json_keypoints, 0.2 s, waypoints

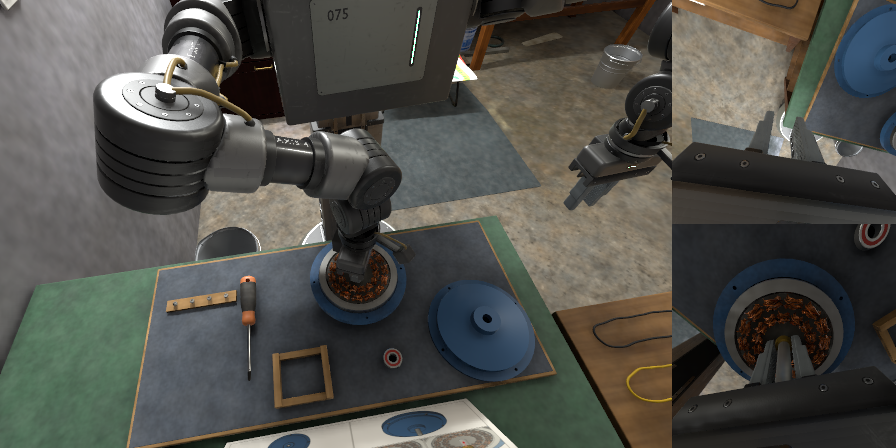R 410 -93 72, 0 0 -100, 87 -49 0, 22. L 426 314 194, 0 -1 -100, 1 -100 1, 28. Base. Camera 714 -180 672, -58 9 -81, 21 98 -4
{"right": {"points": [409.7, -93.4, 192.1, 392.0, -82.8, 72.0, 428.2, -103.4, 72.1]}, "left": {"points": [425.9, 315.2, 313.8, 426.3, 290.2, 194.0, 425.8, 338.7, 193.7]}, "base": [0.0, 0.0, 0.000]}

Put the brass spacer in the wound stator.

{"right": {"points": [409.7, -93.4, 192.0, 385.5, -79.0, 72.0, 434.8, -107.0, 72.0]}, "left": {"points": [425.9, 315.1, 313.8, 426.4, 290.1, 193.9, 425.8, 338.6, 193.7]}}
